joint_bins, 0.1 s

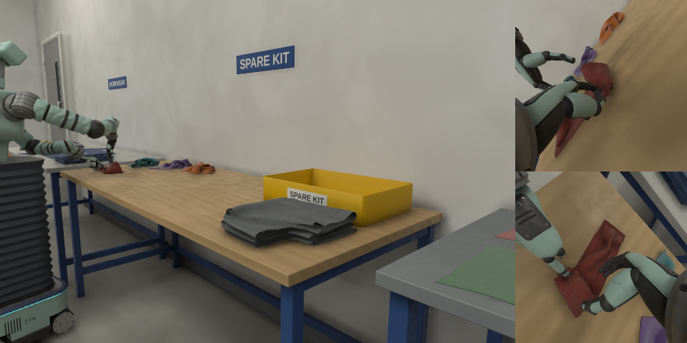R joints 66 32 -50 76 102 -113 15, 527 -137 79, -18 -51 -84, 29 79 -54, 58, tips 13 4 104, 18 75 105, 4 75 105. L joints 49 8 -67 94 25 -90 92, 434 -116 9, 18 -7 -98, -92 34 -19, 0, tips 28 -65 79, 24 -93 101, 5 -33 53. Torso joints 254. Base. Camera -672 -2087 349, 79 59 -16, 60 -80 0

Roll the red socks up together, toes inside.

120 133 136 136 124 139 121 184 128 128 128 128 128 128 128 128 128 128 128 128 128 128 128 129 0 128 128 128 128 128 128 128 128 128 128 128 128 128
